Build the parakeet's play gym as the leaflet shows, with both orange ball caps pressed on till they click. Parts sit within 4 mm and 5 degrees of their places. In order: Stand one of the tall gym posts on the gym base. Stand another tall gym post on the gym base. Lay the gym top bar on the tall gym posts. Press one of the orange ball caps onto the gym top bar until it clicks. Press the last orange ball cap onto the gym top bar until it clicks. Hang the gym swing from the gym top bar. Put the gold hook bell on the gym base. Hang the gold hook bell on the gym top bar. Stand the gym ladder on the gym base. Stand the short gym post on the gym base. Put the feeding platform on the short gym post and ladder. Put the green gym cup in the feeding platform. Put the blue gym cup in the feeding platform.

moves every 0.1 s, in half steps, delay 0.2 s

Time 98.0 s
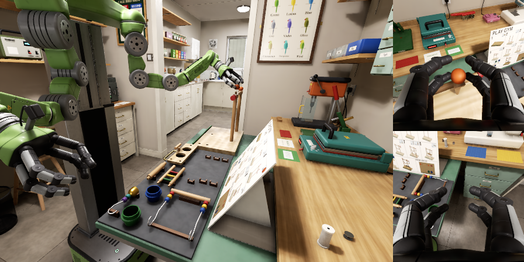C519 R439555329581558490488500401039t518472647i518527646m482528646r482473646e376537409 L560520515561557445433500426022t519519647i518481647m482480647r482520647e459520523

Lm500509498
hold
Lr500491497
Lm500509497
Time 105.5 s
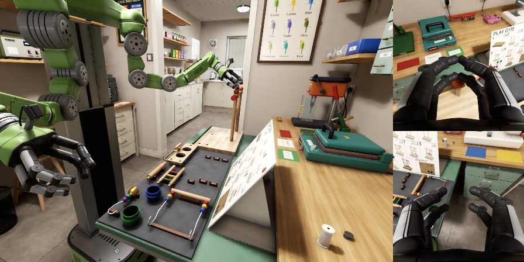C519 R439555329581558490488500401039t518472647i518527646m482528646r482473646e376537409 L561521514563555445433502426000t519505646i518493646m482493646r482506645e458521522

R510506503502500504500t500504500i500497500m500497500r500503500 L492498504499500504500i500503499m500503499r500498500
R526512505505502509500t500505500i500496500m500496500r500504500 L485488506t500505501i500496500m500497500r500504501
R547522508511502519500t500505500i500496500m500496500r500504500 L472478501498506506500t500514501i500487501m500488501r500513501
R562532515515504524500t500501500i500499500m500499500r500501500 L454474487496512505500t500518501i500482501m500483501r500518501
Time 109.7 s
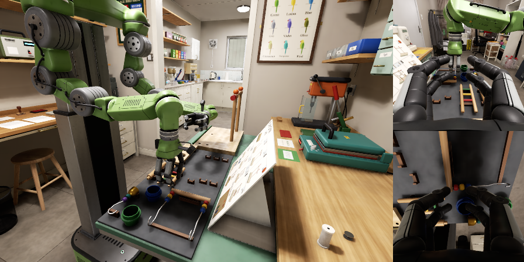C519 R485591383500600499463500407027t518479647i518521646m482521646r482479646e412530407 L501559436465499406406499535030t519523647i518477647m482477647r482523646e449540503

hold
hold
hold
hold
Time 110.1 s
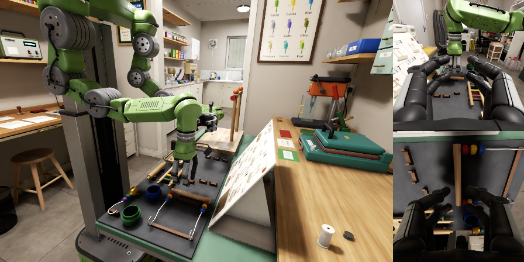C519 R490591384500600499465499406027t518479647i518521646m482521646r482479646e416530407 L505559438466499406406500534030t519523647i518477647m482477647r482523646e451540503

R510506497502500501500
hold
hold
hold
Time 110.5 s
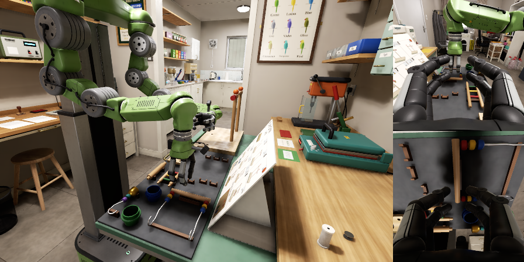C519 R491592384500600500465500406027t518479647i518521646m482521646r482479646e417530406 L506559438466499406406499534030t519523647i518477647m482477647r482523646e452540503

hold
hold
R500508500
R503518500
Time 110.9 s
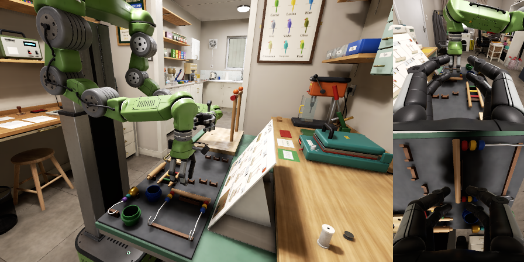C519 R490591384500600500465500406027t518479647i518521646m482521646r482479646e416530406 L505559438466499406406500534030t519523647i518477647m482477647r482523646e452540503

R500532500
R496540502
R495544504
R498540503
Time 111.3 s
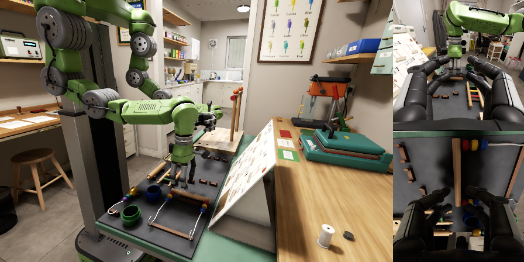C519 R490599384500600500465500406027t518479647i518521646m482521646r482479646e416532406 L506559438466499406406499534030t519523647i518477647m482477647r482523646e452540503

R497534500
R500528500
R498522499
R499514502
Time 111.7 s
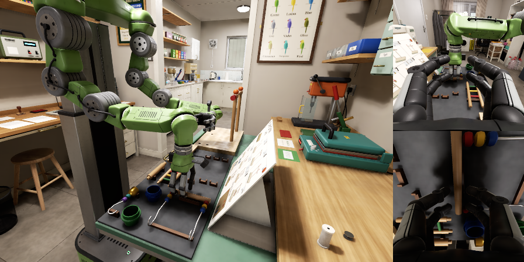C519 R490606384500600500465500406027t518479647i518521646m482521646r482479646e417534406 L505559438466499406406499534030t519523647i518477647m482477647r482523646e452540503

hold
hold
hold
Rt500505500i500495500m500495500r500505500
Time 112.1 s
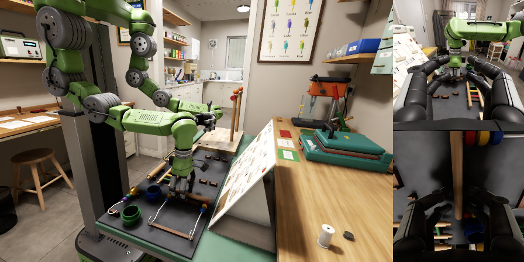C519 R490607384500600500465500406027t518479647i518521646m482521646r482479646e417535406 L505559438466499406406499534030t519523647i518477647m482477647r482523646e452540503

R498500499
Rt500505500
Rt500505500i500495500m500495500r500505500
Rt500505500i500495500m500495500r500505500
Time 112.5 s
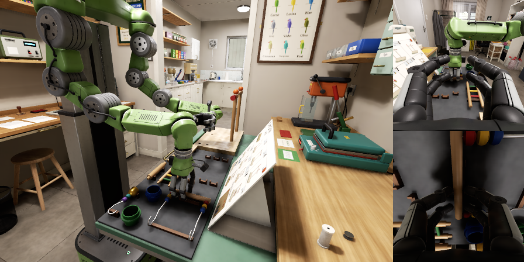C519 R490607384500600500465500406018t518483647i518517646m482517646r482483646e417535406 L505559438466499406406499534030t519523647i518477647m482477647r482523646e452540503

Rt500505500i500495500m500495500r500505500
Rt500502499i500498499m500498499r500502499
Rt500507497i500490496m500490496r500510496
Rt500513493i500481491m500481491r500518491
Rt500516492i500476489m500477489r500523489
